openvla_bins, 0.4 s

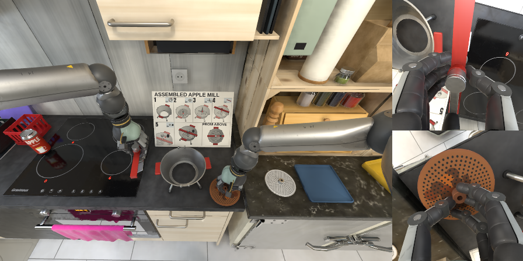R 131 243 711, -13 67 74, -93 -33 14, 11, tips 0 -11 143, 23 7 145, 0 17 146, -23 -7 141. L -232 82 650, 9 74 67, -99 15 -3, 18, tips 0 19 144, 23 -17 146, 0 -17 146, -23 -17 146. Base. Camera 698, 0 -71 -71

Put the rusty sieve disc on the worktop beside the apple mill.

128 142 141 128 128 128 0 128 119 133 128 134 131 128 137 133 128 128 128 128 128 128 128 128 128 6 128 128 128 128 128 128 128 128 128 128 128 128 128 128 128
